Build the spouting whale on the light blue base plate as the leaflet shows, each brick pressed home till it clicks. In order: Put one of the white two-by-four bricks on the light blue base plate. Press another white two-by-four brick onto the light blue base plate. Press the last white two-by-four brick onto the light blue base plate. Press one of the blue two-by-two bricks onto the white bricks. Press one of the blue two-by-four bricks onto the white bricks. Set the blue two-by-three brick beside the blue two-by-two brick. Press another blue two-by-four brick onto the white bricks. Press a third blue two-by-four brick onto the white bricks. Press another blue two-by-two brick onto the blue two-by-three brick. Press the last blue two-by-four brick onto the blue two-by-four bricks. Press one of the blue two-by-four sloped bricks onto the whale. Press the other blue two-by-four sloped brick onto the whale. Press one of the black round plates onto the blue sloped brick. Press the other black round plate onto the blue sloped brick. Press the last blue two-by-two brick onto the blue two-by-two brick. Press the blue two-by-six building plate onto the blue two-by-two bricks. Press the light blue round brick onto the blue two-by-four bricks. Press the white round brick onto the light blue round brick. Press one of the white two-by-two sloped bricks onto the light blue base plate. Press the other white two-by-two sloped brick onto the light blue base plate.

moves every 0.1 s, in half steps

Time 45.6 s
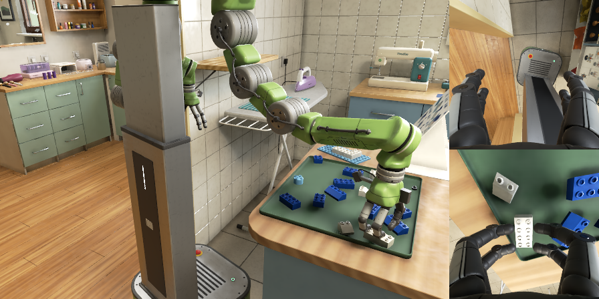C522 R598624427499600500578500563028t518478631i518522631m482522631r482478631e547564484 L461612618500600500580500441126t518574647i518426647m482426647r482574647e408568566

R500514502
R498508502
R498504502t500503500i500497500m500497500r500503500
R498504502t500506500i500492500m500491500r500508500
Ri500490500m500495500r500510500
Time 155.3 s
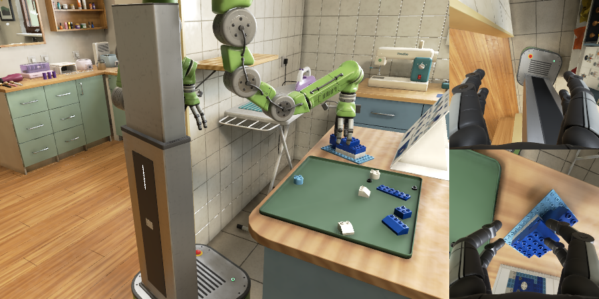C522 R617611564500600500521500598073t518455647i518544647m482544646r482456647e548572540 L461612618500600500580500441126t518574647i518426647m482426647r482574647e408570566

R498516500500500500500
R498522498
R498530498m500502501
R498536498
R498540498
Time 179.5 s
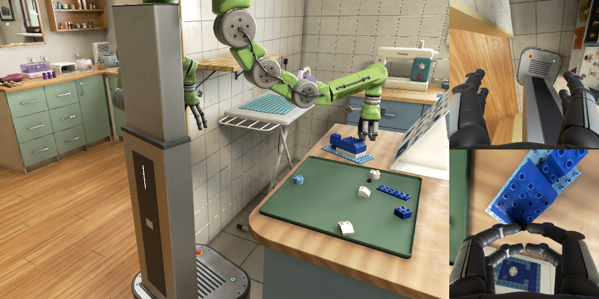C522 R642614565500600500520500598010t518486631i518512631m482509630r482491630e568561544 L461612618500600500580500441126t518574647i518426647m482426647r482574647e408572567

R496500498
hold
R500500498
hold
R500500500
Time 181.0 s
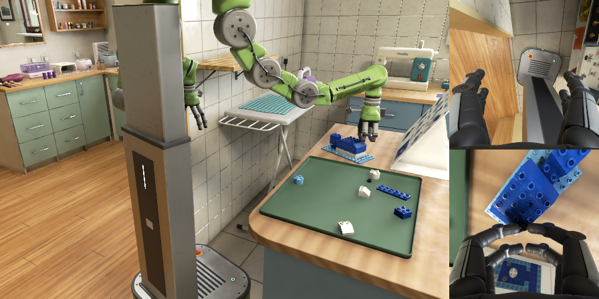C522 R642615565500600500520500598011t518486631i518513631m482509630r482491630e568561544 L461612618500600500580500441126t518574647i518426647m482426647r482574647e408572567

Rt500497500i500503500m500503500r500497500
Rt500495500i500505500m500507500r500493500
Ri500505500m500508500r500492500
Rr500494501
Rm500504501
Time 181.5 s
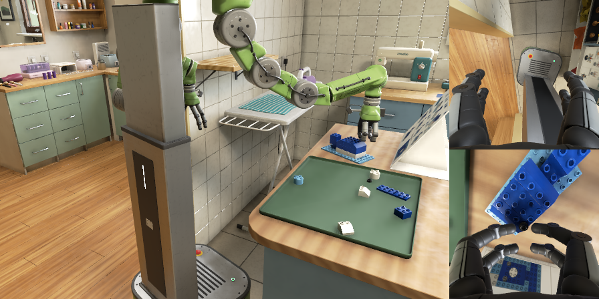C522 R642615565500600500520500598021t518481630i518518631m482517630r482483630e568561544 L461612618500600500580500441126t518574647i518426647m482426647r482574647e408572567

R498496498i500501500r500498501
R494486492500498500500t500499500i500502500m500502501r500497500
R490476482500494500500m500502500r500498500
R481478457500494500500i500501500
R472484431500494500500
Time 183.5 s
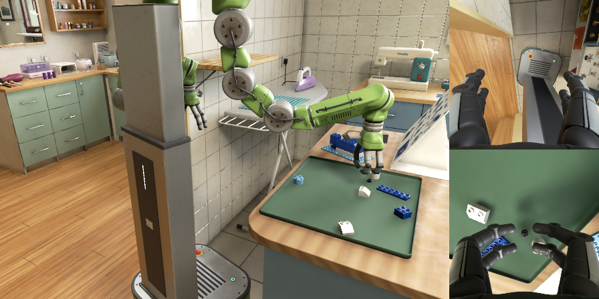C522 R620620507500600500502500600025t518480630i518521631m482521631r482480631e546575520 L461612618500600500580500441126t518574647i518426647m482426647r482574647e408572567

R498514500
R498530502
R498532502
R498528502
R498522502
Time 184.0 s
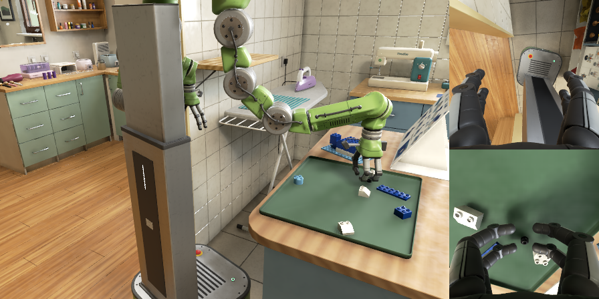C522 R620628507500600500502500600025t518480630i518521631m482521631r482480631e545577520 L461612618500600500580500441126t518574647i518426647m482426647r482574647e408572567

R498516502
R498508500
R496506500t500503500i500497500m500497500r500503500
R498504500t500505500i500495500m500495500r500505500
R498502500t500505500i500495500m500495500r500505500
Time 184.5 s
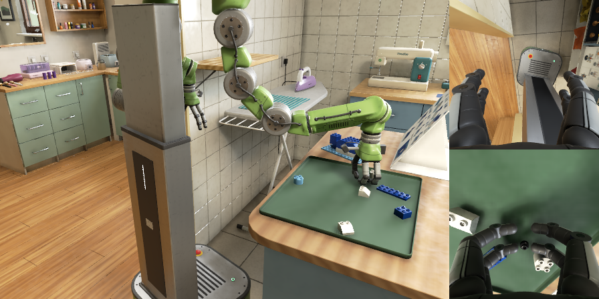C522 R620630507500600500502500600018t518484630i518517631m482517631r482483631e544578520 L461612618500600500580500441126t518574647i518426647m482426647r482574647e408572567

Ri500495500m500495500r500505500
Rt500502500i500495500m500495500r500505500
Rt500503500i500496500m500496500
Rt500503500m500499500r500501500
Rt500500499i500497498m500496498r500504498
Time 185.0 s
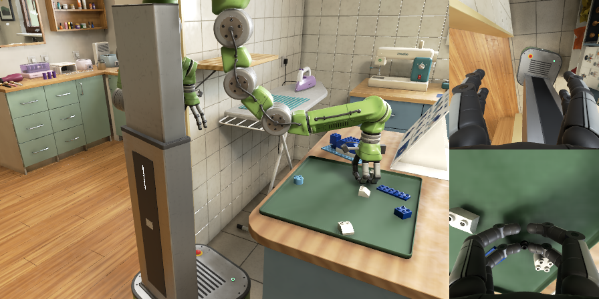C522 R620630507500600500502500600008t518488631i518512631m482514631r482487631e544578520 L461612618500600500580500441126t518574647i518426647m482426647r482574647e408572567

R498496500t500500498i500496497m500494497r500506497
R498482500t500502499i500494498m500493497r500507497
R500464504500496500500t500503499i500495498m500492496r500508496
R500450516500472500500r500509496
R501444532500448502500t500500502i500505503m500498500r500502500
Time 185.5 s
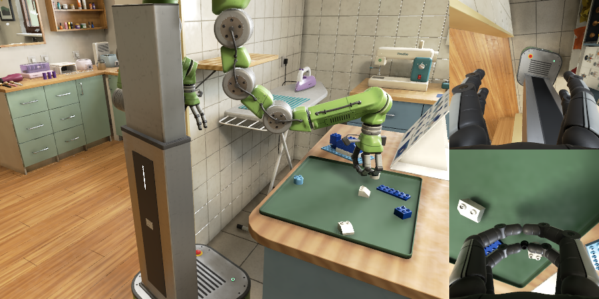C522 R620622509500600500488500599000t518490629i518506628m482513631r482487631e545576521 L461612618500600500580500441126t518574647i518426647m482426647r482574647e408572567

R507446556498438502500t500499502i500506503m500497500
R510452578500436500500i500505502r500502499
R512460588500436500500e511470528 Le500502500
R512466592500436500500m500497498r500503498
R510474594500436500500m500496498
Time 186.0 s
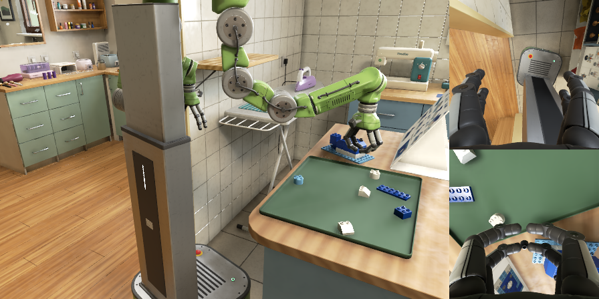C522 R623611531500600499433501574006t518489631i518511630m482513632r482487632e548569528 L461612618500600500580500441126t518574647i518426647m482426647r482574647e408572567

R510480596502436500500r500504498
R510488590502438500500m500496498
R510496582502438500500m500495497r500504497
R508504564502444500500r500505497
R505510544500456500500
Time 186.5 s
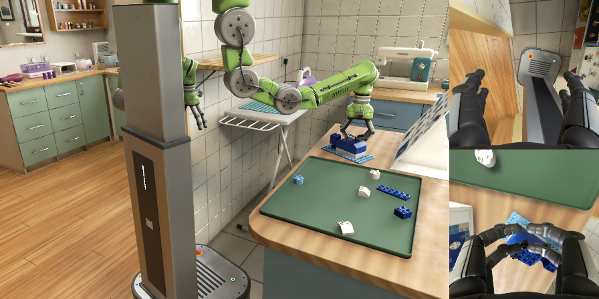C522 R626610553499600499404500527006t518489631i518511630m482513631r482487631e553564536 L461612618500600500580500441126t518574647i518426647m482426647r482574647e408572567

R499508522500476498500
R498500506502492498500m500494497r500506497
hold
R498498498m500494496
Rr500507496
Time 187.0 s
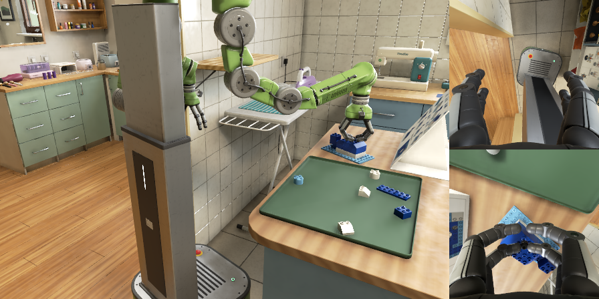C522 R626611554500600500402500520006t518489631i518511630m482513631r482487631e553565537 L461612618500600500580500441126t518574647i518426647m482426647r482574647e408572567

Rm500493496
Rr500508496
hold
R498500500m500492496e502510500 Le502512502
R498506498r500509496
R498508496r500509495
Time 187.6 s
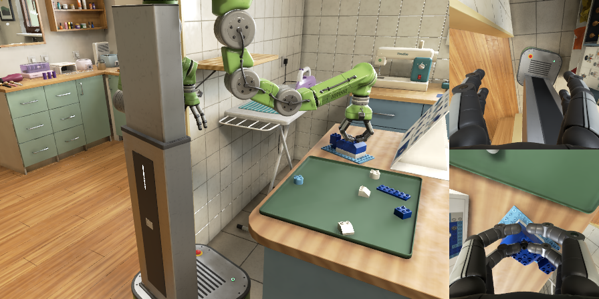C522 R626612555500600500402500520006t518489631i518511630m482513631r482487631e553566537 L461612618500600500580500441126t518574647i518426647m482426647r482574647e408573567

R498506498
R498508500m500491495r500510495
R498506500
R498504500
R496502502m500490495r500510494
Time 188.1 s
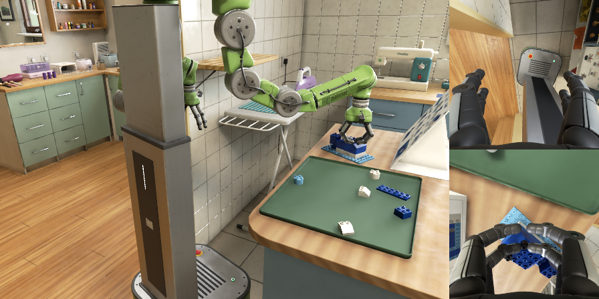C522 R626614554500600500402500520006t518489631i518511630m482513631r482487631e553567537 L461612618500600500580500441126t518574647i518426647m482426647r482574647e408573567

R496500500r500511494
R496500498
R498500496m500489494
hold
R500500500r500512493
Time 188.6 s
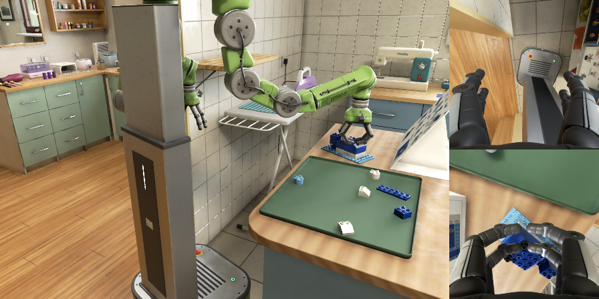C522 R626614554500600500402500520006t518489631i518511630m482513631r482487631e552567537 L461612618500600500580500441126t518574647i518426647m482426647r482574647e408573567

R500502502
R498502502m500488494
R496500500
R496504500m500488493r500513493
R496510498r500513492
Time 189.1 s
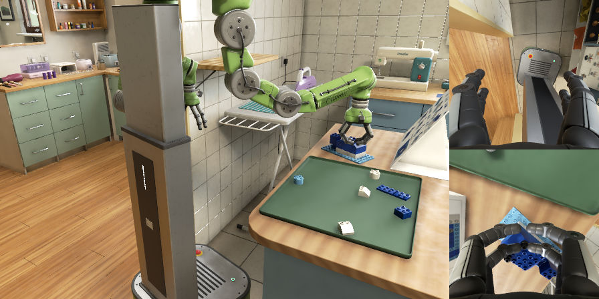C522 R626614554500600500402500520006t518489631i518511630m482513631r482487631e552567537 L461612618500600500580500441126t518574647i518426647m482426647r482574647e408573567

R498512498m500487493
R498508498r500514492
R498506500t500494500i500506500m500493494r500507493
R498498500t500492500i500508500m500496494r500504494
R498494500m500497495r500503494
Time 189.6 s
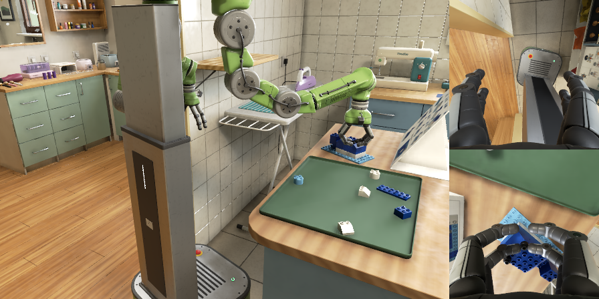C522 R626616554500600500402500520016t518484631i518516630m482513629r482487629e552568537 L461612618500600500580500441126t518574647i518426647m482426647r482574647e408573567

Rm500498496r500502496
Rm500499498
Rm500500499r500501499
Rm500501500r500499500
Rm500503502r500497502
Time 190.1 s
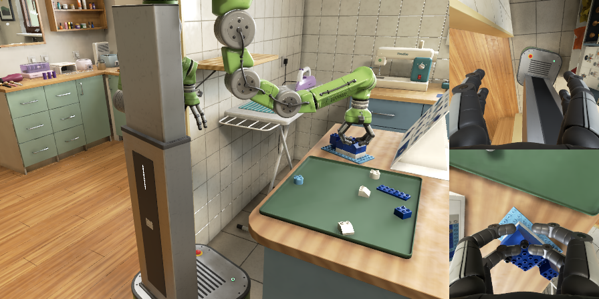C522 R626615554500600500402500520022t518481631i518519631m482514627r482487626e552567537 L461612618500600500580500441126t518574647i518426647m482426647r482574647e408573567

Rt500499500i500501500m500506504r500494504
R498496502m500506503r500494503
R498494504t500504500i500497500m500499502r500501502
Rt500507500i500495500m500496501r500504501
Ri500495500
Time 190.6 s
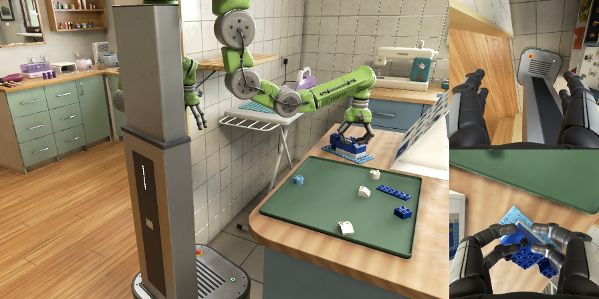C522 R626614555500600500402500520017t518484631i518517631m482517631r482484630e553567537 L461612618500600500580500441126t518574647i518426647m482426647r482574647e408573567

Rt500504500i500495500m500495500r500505500
Rt500498500i500499500m500499500r500501500
R498500500t500501499i500496498m500495498r500504498
Rt500501500i500498500m500498500r500502500
Rt500501499i500497499m500497499r500503499
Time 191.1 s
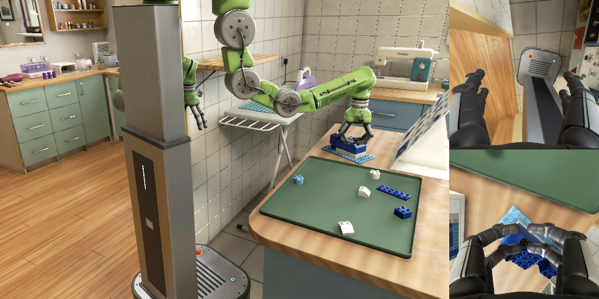C522 R626615555500600500402500520009t518487630i518512630m482511630r482489630e553567537 L461612618500600500580500441126t518574647i518426647m482426647r482574647e408573567

Rt500505497i500492496m500492496r500508496
R498494498t500501499i500498499m500498499r500502499
R498488498t500504499i500495498m500493497r500507497
R498488498t500506497i500492496m500488493r500512493
R496494498t500510495i500486492m500484490r500516490
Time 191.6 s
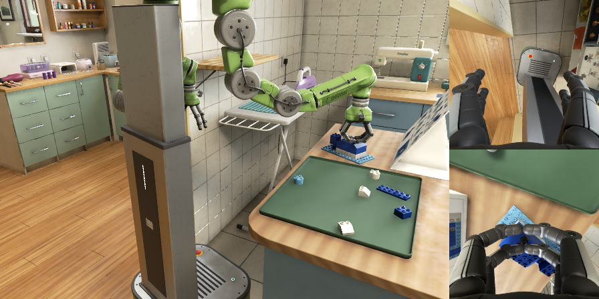C522 R626613555500600500402500520000t518491628i518507627m482507628r482493628e553567537 L461612618500600500580500441126t518574647i518426647m482426647r482574647e408573567

Rt500498503i500504504m500504503r500496503
Rt500497503i500505504
hold
hold
R498502498
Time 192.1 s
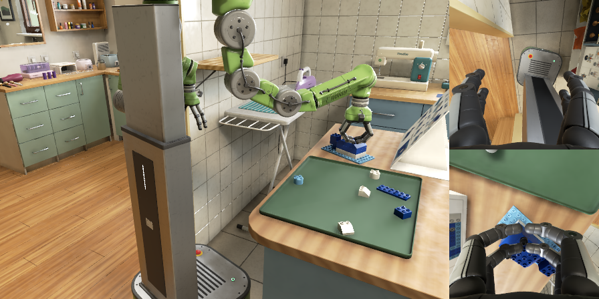C522 R626613554500600500402500520003t518490630i518509631m482510631r482490630e553567537 L461612618500600500580500441126t518574647i518426647m482426647r482574647e408573567

R498508498
R498510500
R496512500
R496514500
hold
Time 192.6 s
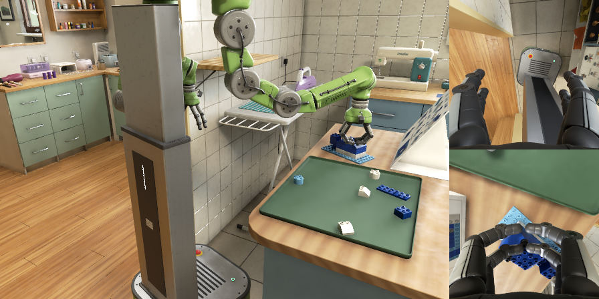C522 R626615554501600500402501520003t518490630i518509631m482510630r482491628e552568537 L461612618500600500580500441126t518574647i518426647m482426647r482574647e408573567

R496504500m500499500r500498504
R496490500
R496484500t500494500i500506500m500506500r500491504
R498484500t500489500i500512500m500512500r500485502
R498488500t500489500i500511500r500489499
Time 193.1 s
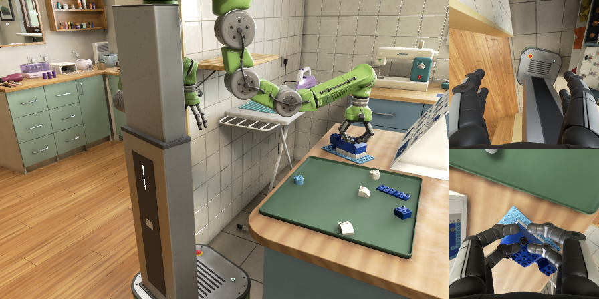C522 R626612554500600500402500520014t518484630i518515631m482515630r482483632e552567537 L461612618500600500580500441126t518574647i518426647m482426647r482574647e408573567

hold
Rr500499499
R498498500
hold
R498494494500496500500
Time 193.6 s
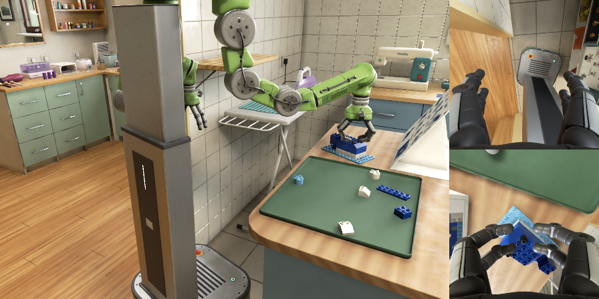C522 R626612554500600500402500520028t518478630i518522631m482522630r482478631e553566537 L461612618500600500580500441126t518574647i518426647m482426647r482574647e408573567

R499488480500490500500
R497484460500486500500
R498486440500486500500
R498490420500486500500
R498494404500484500500
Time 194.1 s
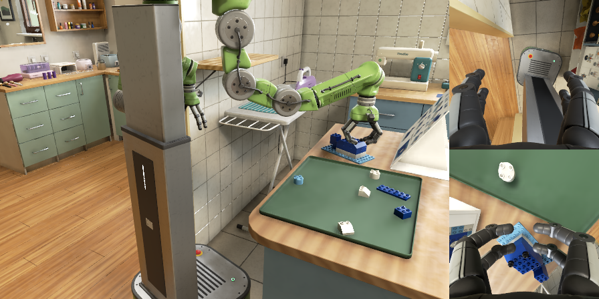C522 R626609539500600500400500507028t518478630i518522631m482522630r482478631e552565532 L461612618500600500580500441126t518574647i518426647m482426647r482574647e408573567

R497498396498484500500
R497500394498486500500
R497502394500486500500
R497504394500484500500
R499506396498484500500
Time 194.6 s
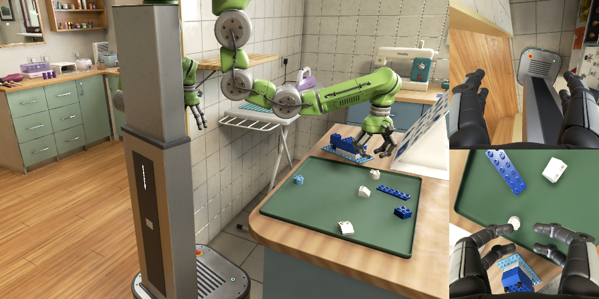C522 R626610509500600501400500492028t518478630i518522631m482522630r482478631e551563521 L461612618500600500580500441126t518574647i518426647m482426647r482574647e408573567

R499508396498486500500
R497510396498486500500
R497512396498484498500
R499512396498484498500
R499516396498486500500
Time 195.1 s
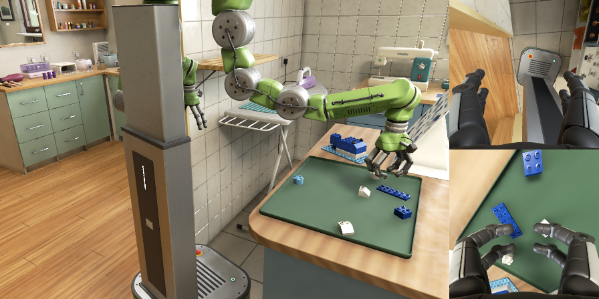C522 R626613480500600500403500477028t518478630i518522631m482522630r482478631e554561510 L461612618500600500580500441126t518574647i518426647m482426647r482574647e409573567

R497520402500486500500
R496522410500484498500
R498522424498486498500
R497522444498488498500
R499516470498492498500
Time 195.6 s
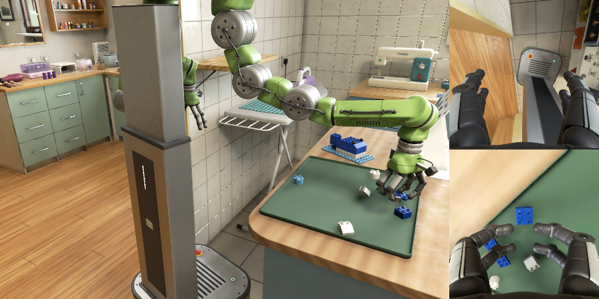C522 R625620459500600501406500465028t518478630i518522631m482522630r482478631e559558498 L461612618500600500580500441126t518574647i518426647m482426647r482574647e409573567

R498506490
R498500500
hold
hold
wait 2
R500500502
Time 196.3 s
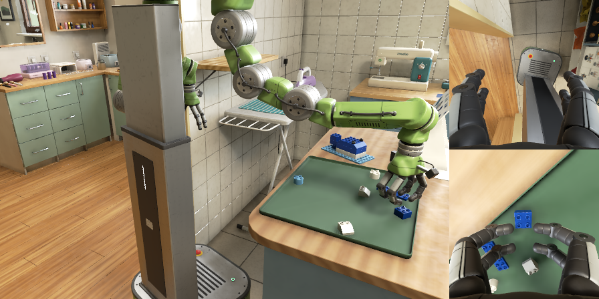C522 R625621459500600500407500464028t518478630i518522631m482522630r482478631e559558498 L461612618500600500580500441126t518574647i518426647m482426647r482574647e409573567

hold
hold
hold
R498510500
R500522500500498500500
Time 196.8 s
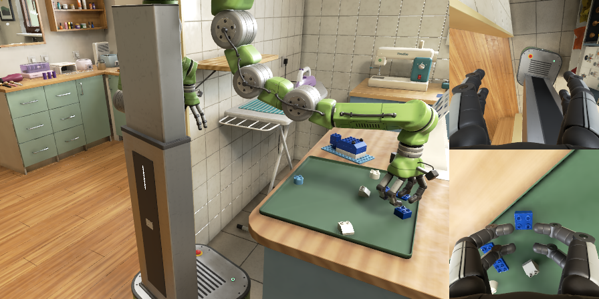C522 R625623459500600500407500464028t518478630i518522631m482522630r482478631e559558498 L461612618500600500580500441126t518574647i518426647m482426647r482574647e409573567

R500522500
R500514500
R498510502
R498506502t500505500i500497500m500497500r500503500
Rt500507500i500495500m500495500r500505500
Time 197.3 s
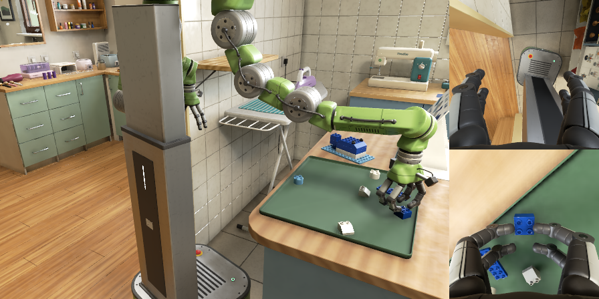C522 R626626458500600500407500464024t518480631i518520631m482520630r482479631e559559497 L461612618500600500580500441126t518574647i518426647m482426647r482574647e409573567

R498500502i500495500r500505500
R498500500i500495500m500495500r500505500
Rt500502500i500496500m500495500r500505500
Rt500499499i500496498m500497499r500503498
R498500502t500503497i500491495m500494496r500507496
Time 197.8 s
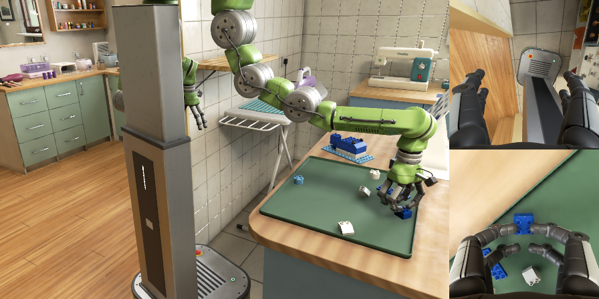C522 R626626458500600500407500464017t518484631i518516631m482514630r482486630e559559497 L461612618500600500580500441126t518574647i518426647m482426647r482574647e409573567

R498498502t500507495i500487492m500490493r500511493
R498482502t500508495i500487492m500490494
R498464506t500511494i500484492m500491496r500508496
R495460532500498500500t500511495m500494499r500505499
R492464560500496500500
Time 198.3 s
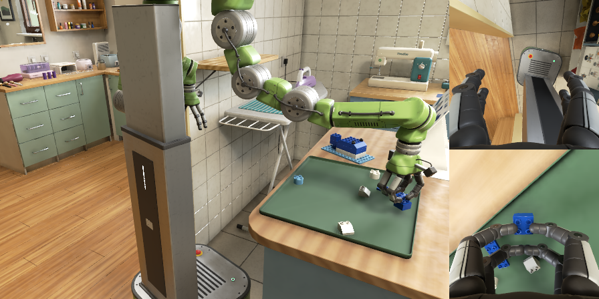C522 R626621461500600500407500463016t519483631i518516631m482506626r482493626e558559499 L461612618500600500580500441126t518574647i518426647m482426647r482574647e409573567

R492468584500496502500t500509495i500485492m500496498r500504498
R491470600500496502500t500507495i500489494m500499499r500501499
R489474606500494500500t500506497i500491496m500502501r500499501
R489478608500494500500t500504498i500493497m500503502r500497502
R489480606502496502500t500503498i500494498m500504502r500497502
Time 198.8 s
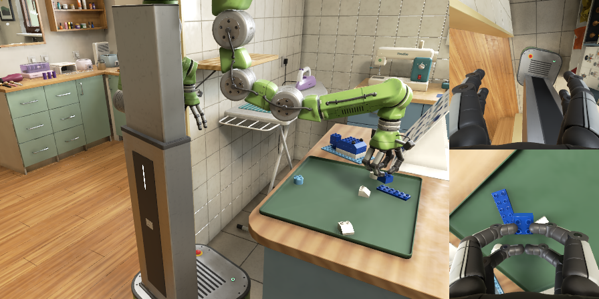C522 R623613490501600499409500458016t519483631i518516631m482508628r482492628e551563513 L461612618500600500580500441126t518574647i518426647m482426647r482574647e408573567

R491482606502496502500i500496498r500496501
R491484608502494500500t500502498m500503501r500497501
R489486608t500502499m500503501
R489486608500496502500t500503498i500495497m500501500r500501500
R489486608500494502500t500506497i500492496m500496498r500504498
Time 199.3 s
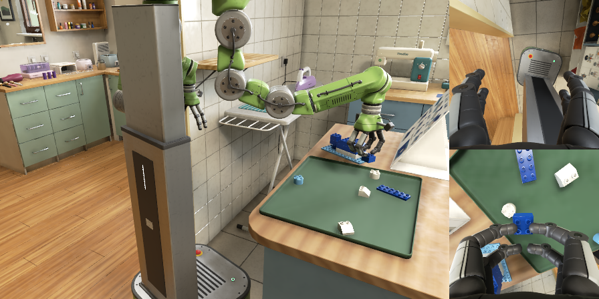C522 R621609520500600499411500454017t519483631i518515631m482512629r482489629e546564524 L461612618500600500580500441126t518574647i518426647m482426647r482574647e408573567

R489488608502494500500t500508496i500489495m500493497r500506497
R489490608502496500500i500488494m500493497r500506497
R489490606502496500500i500489494m500497498r500503498
R489490606502494500500t500506497i500490495m500501500r500500501
R489492606t500505497i500492496m500502501r500498501
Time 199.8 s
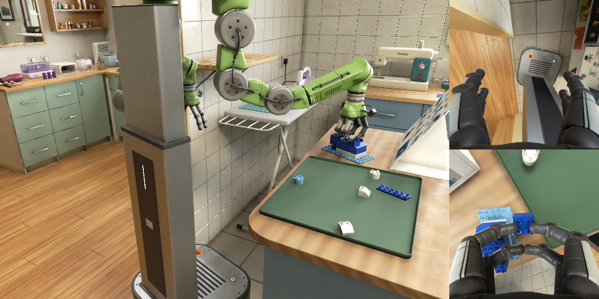C522 R618607546500600499413500450016t519483631i518516631m482507627r482493627e545564534 L461612618500600500580500441126t518574647i518426647m482426647r482574647e408573567

R489494606502496500500t500504498i500494497m500503502r500497502
R489498606502494500500t500503499i500495498m500503502r500496502
R489498606502494500500t500502499i500496498m500504502r500496502
R489502600500496500500
R492504590500496500500
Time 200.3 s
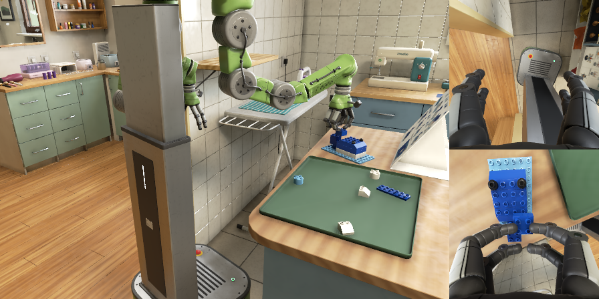C522 R616607575500600499415499447016t519483631i518516632m482512629r482489630e548563545 L461612618500600500580500441126t518574647i518426647m482426647r482574647e408573567

R492506572502496500500t500503498i500495497m500500499r500500499
R493508550502496500500t500504498i500494497m500498499r500502499
R495504524t500505497i500492496m500496498r500503498
Rt500507496i500490494m500495497r500505497
R498498498502500498500m500495498r500505498
